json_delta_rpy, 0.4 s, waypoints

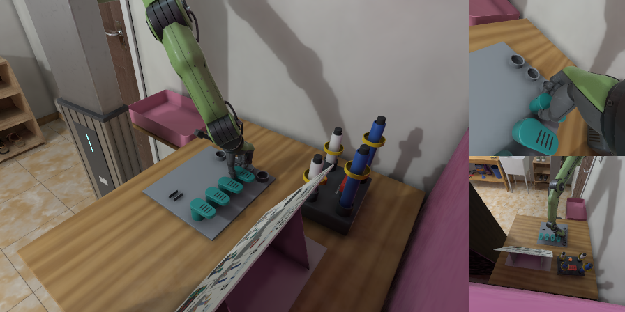R -48 -581 59, -8 -4 -100, 100 2 -8, 34, tips 15 22 124, 24 71 126, 7 72 125, -10 42 56. Base. Camera -652 -947 662, 67 42 -61, 53 -85 0

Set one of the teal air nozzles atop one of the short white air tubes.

{"arm": {"position": {"x": 0.7, "y": 0.5, "z": 42.2}, "rotation": {"roll": 0.2, "pitch": 0.1, "yaw": 0.1}, "grip": 0.20, "thumb": {"thumb_x": 1.7, "thumb_y": 19.5, "thumb_z": -5.0}, "index": {"index_x": -1.5, "index_y": -10.6, "index_z": -2.2}, "middle": {"middle_x": -0.4, "middle_y": -9.2, "middle_z": -2.9}, "ring": {"ring_x": 0.0, "ring_y": 0.0, "ring_z": -0.1}}}
